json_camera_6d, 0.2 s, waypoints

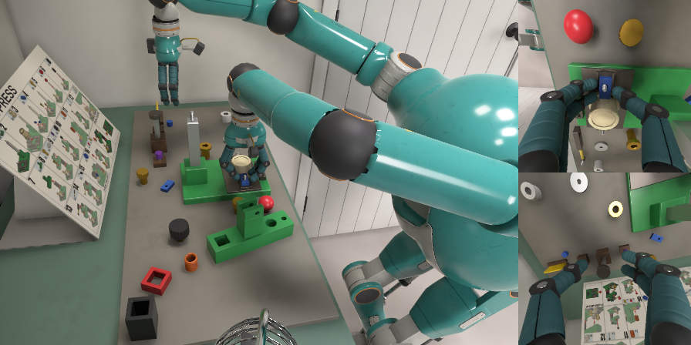R -213 -195 926, -5 79 61, 4 61 -79, 48, tips 0 -33 146, 12 32 147, -12 32 147. L -34 3 876, -4 76 64, -98 10 -18, 21, tips 0 20 146, 12 -18 146, -12 -18 147. Base. Camera 599, 5 -79 -61
{"right": {"position": [-0.213, -0.195, 0.926], "rotation": [0.998, 0.013, 0.063, 0.042, 0.608, -0.793], "gripper": 0.048, "thumb": [0.000, -0.033, 0.146], "index": [0.012, 0.032, 0.147], "middle": [-0.012, 0.032, 0.147]}, "left": {"position": [-0.034, 0.003, 0.876], "rotation": [0.206, 0.637, -0.742, -0.978, 0.103, -0.183], "gripper": 0.021, "thumb": [0.000, 0.020, 0.146], "index": [0.012, -0.018, 0.146], "middle": [-0.012, -0.018, 0.147]}, "base": [0.000, 0.000, 0.000]}

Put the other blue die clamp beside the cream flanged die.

{"right": {"position": [-0.214, -0.149, 0.887], "rotation": [0.993, 0.101, -0.054, -0.104, 0.599, -0.794], "gripper": 0.048, "thumb": [0.000, -0.034, 0.146], "index": [0.012, 0.031, 0.147], "middle": [-0.012, 0.031, 0.147]}, "left": {"position": [-0.033, -0.014, 0.859], "rotation": [0.227, 0.637, -0.736, -0.973, 0.110, -0.205], "gripper": 0.051, "thumb": [0.000, 0.035, 0.146], "index": [0.012, -0.034, 0.146], "middle": [-0.012, -0.034, 0.147]}, "base": [0.000, 0.000, 0.000]}
